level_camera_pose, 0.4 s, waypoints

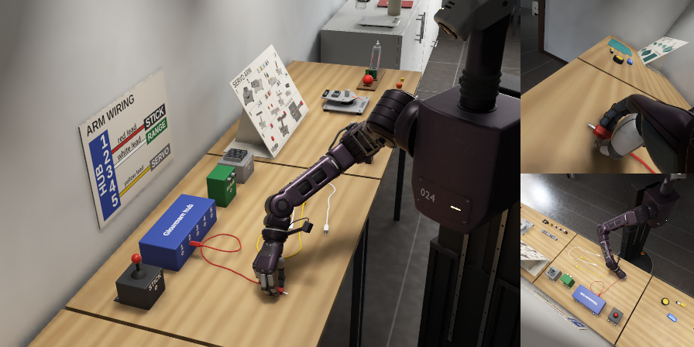R 6 990 1151, 18 98 -11, -54 0 -84, 20, tips 13 23 104, 20 55 105, 6 56 105, -8 34 56, -18 32 50. Base. Camera 1003, -2 50 87, 100 4 0
R502747538518598489446500416020t500500500i500500500m500500500r500500500l500500500 B500500500

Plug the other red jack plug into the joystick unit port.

R502748538518598489446500416010t500504500i500492500m500496500r500500499
